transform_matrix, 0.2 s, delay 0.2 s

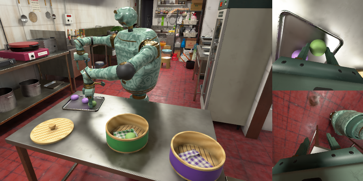R 386 -302 144, 0 0 -100, -96 26 0, 60. L 474 123 21, 0 0 -100, 45 89 0, 51. Base. Camera 762 1062 554, -51 -75 -42, -83 56 1
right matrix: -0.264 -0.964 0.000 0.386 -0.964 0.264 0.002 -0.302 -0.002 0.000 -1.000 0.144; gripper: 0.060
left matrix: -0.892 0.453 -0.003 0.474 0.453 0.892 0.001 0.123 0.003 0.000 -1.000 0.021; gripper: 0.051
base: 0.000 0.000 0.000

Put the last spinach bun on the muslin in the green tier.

right matrix: -0.265 -0.964 0.000 0.386 -0.964 0.265 0.002 -0.302 -0.002 0.000 -1.000 0.144
left matrix: -0.888 0.460 -0.003 0.474 0.460 0.888 0.002 0.124 0.003 0.000 -1.000 0.021; gripper: 0.043
